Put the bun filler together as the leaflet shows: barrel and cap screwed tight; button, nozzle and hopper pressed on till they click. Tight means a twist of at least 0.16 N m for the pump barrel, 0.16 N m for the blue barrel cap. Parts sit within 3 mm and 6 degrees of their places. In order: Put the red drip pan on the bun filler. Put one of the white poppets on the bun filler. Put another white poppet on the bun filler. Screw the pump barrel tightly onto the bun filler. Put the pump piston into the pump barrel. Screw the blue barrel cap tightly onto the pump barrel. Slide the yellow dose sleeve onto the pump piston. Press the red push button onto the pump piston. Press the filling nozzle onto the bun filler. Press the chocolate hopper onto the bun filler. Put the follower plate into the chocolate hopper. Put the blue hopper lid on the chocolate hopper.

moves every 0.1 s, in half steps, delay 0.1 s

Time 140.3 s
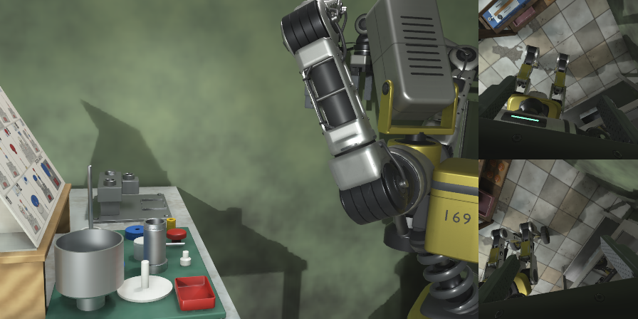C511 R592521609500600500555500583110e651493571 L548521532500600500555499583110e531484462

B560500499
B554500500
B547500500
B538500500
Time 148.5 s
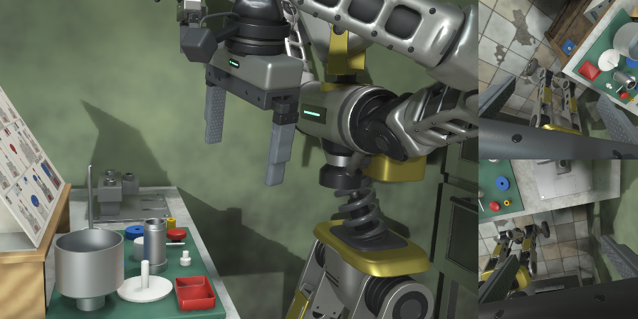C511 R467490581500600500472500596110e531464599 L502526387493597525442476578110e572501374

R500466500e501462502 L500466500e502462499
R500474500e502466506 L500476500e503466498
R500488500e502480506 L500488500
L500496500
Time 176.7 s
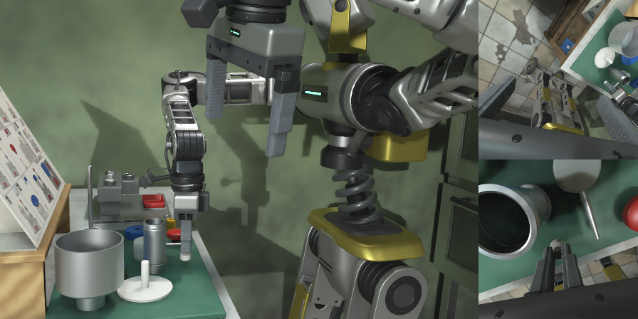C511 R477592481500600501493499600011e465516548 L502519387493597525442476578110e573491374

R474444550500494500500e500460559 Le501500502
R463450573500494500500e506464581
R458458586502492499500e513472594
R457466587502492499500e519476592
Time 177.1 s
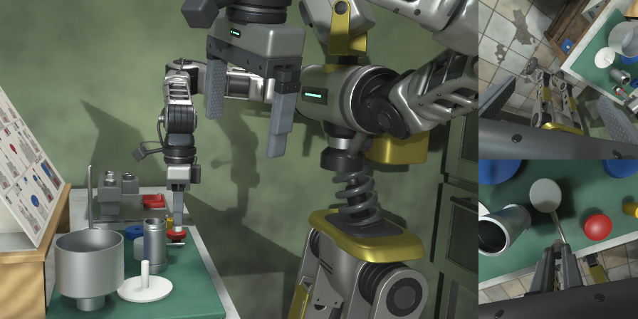C511 R471581494499600500489500599011e466508561 L502519387493597525442476578110e573491374

R455472589500492500500
R455476589500490500500
R455478591503490500500
R455480591503492500500
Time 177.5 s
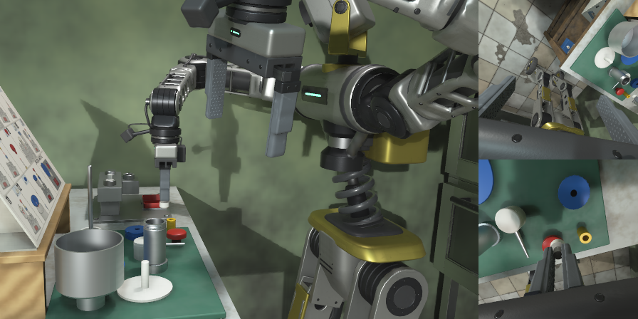C511 R461575513500600500482500598011e471505581 L502519387493597525442476578110e573491374

R455482591500492500500
R455482591500492500500e542496563
R453482592503492500500e540494553
R453482592503490500500
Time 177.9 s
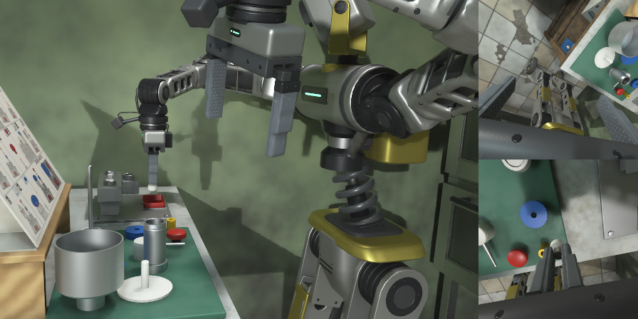C511 R450570534500600500476500597011e480504597 L502519387493597525442476578110e573491374

R455482591500490500500
R455482591500492500500
R453484590501492502500
R452486591503490500500
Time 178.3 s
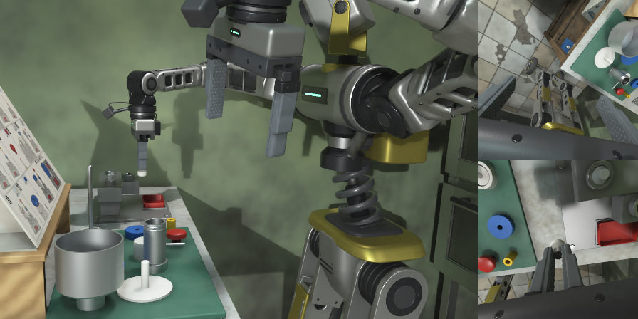C511 R440566554500600500469500595011e488505606 L502519387493597525442476578110e573491374

R453488592503490500500
R455492591500490500500e511494509
R459500583500492500500e505494504
R466506569501494502500
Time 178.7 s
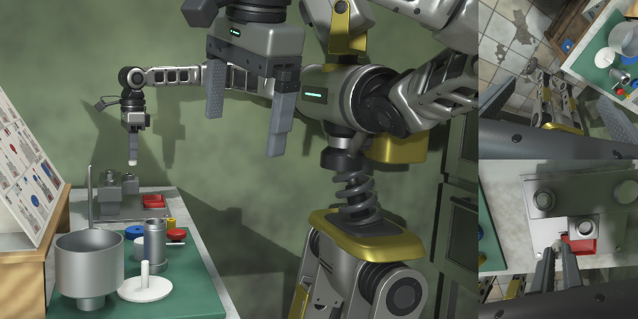C511 R430564574500600500462500593011e492506610 L502519387493597525442476578110e573491374

R477514543501496502500
R488516521
R496510508
hold
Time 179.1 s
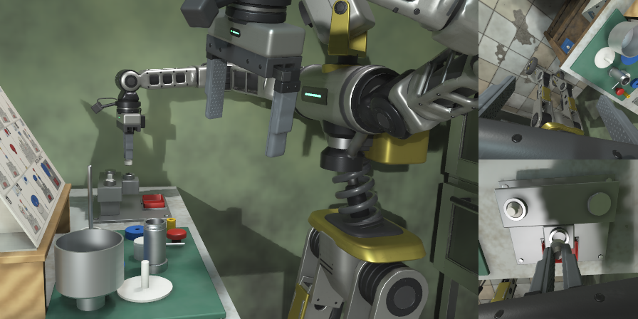C511 R426567583500600500460499592011e492506610 L502519387493597525442476578110e573491374

hold
hold
R500508500
R500518500
R503524500
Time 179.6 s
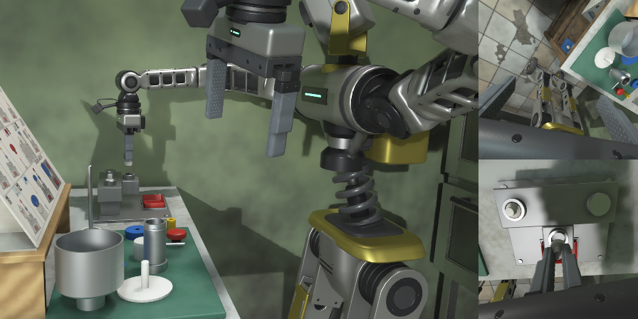C511 R426568583499600500460499592011e492507610 L502519387493597525442476578110e573491374

R503526500
R501524502
R501522502
R500522500
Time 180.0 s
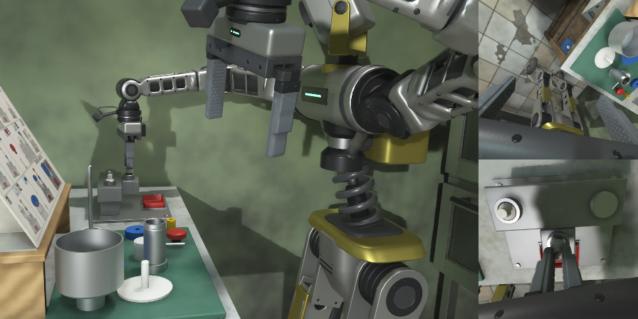C511 R426573583499600500460499592011e492508610 L502519387493597525442476578110e573491374

R500518500
R500510500
hold
hold
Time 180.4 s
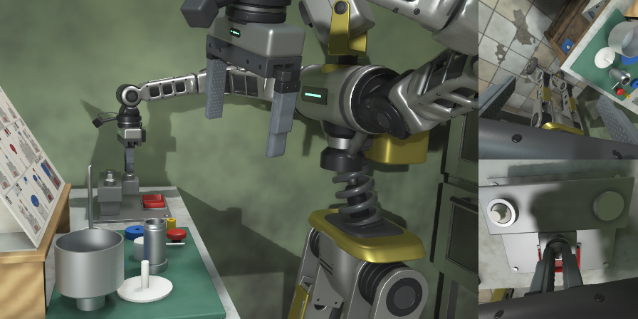C511 R426577583499600500460499592011e492509610 L502519387493597525442476578110e573491374

R500500500502498499513
hold
R500500500500500500500
hold
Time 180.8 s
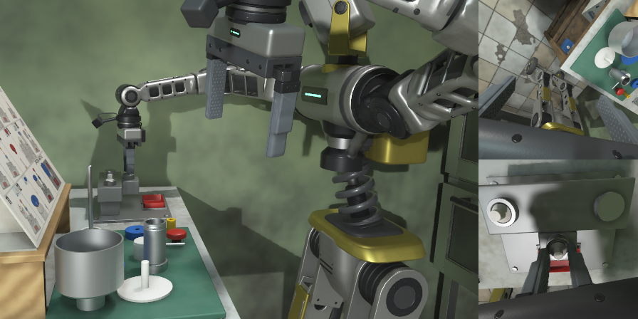C511 R426577583500600501459499591024e492509610 L502519387493597525442476578110e573491374

R500498500
R500490500
R499476498
R503456493500498500500
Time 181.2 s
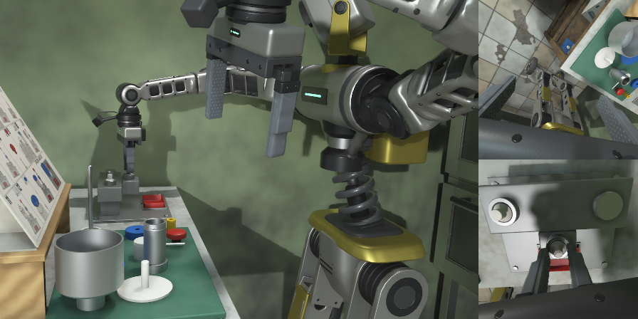C511 R426575583500600501459499591024e492509610 L502519387493597525442476578110e573491374

R506440481500494500504
R515444455500484500500
R524456427500474500505
R529470410500466500500e484480484
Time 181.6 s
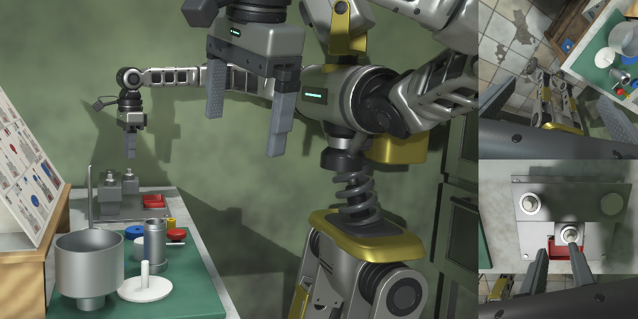C511 R428564576499600501451499587031e493507610 L502519387493597525442476578110e573491374

R532484404499464498504
R532494401499464498500
R534500402499464498504
R534504402500464500500
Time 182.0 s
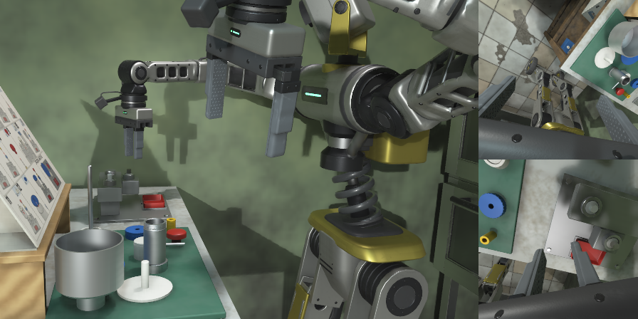C511 R436561555499600501430499571039e488504606 L502519387493597525442476578110e573491374

R532506401500464500503
R532508401499464498500e461488449
R532510401499464498504e462490446
R534510402500464500500e461492439
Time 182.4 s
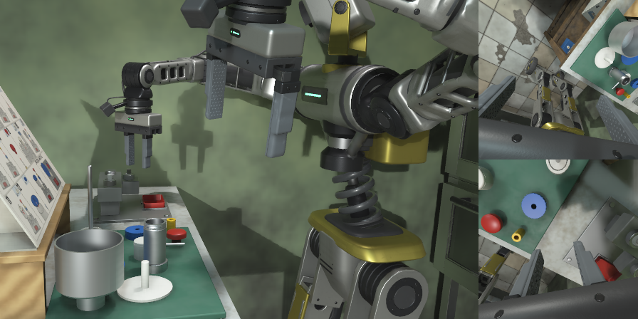C511 R443562533500600501413499549046e480502596 L502519387493597525442476578110e573491374

R535512401500464500503e462496433
R532510401499464498500e464498425
R532510401499464498504e468500424
R534510402500464500500e472502419
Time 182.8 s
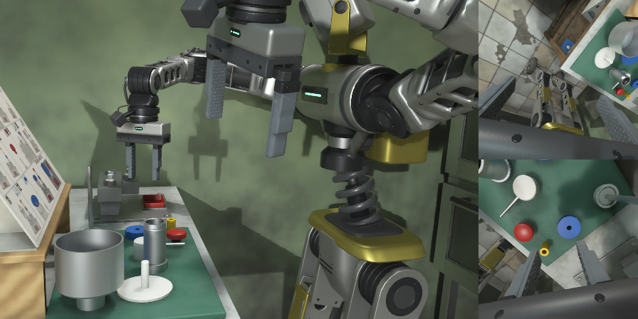C511 R450564511500600501403500523053e472501581 L502519387493597525442476578110e573491374

R534510402498464501504e477502416
R532512401498464501500e482504412
R532516404500464500500e487510413
R529516413499468498500e494510419
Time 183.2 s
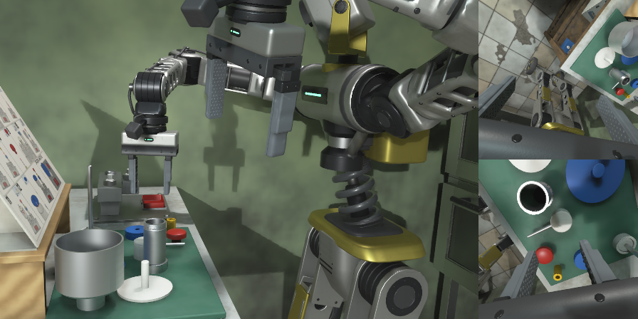C511 R458567489499600501400500495057e466501562 L502519387493597525442476578110e573491374

R525516425499472498503
R517516448498480501500
R509514471498490501500
R505510489
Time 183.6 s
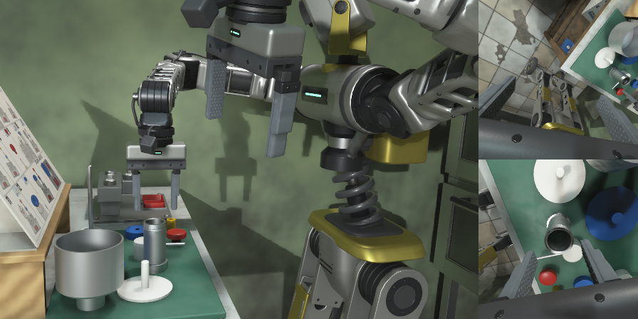C511 R463571475500600501403500477060e466504546 L502519387493597525442476578110e573491374

R500504497
hold
hold
R497506502
R495516503
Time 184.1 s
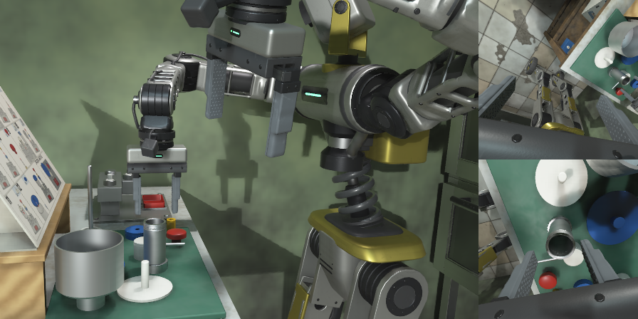C511 R463572474500600500403500476060e466505545 L502519387493597525442476578110e573491374

R495532503
R496542501
R500546500
R500544500
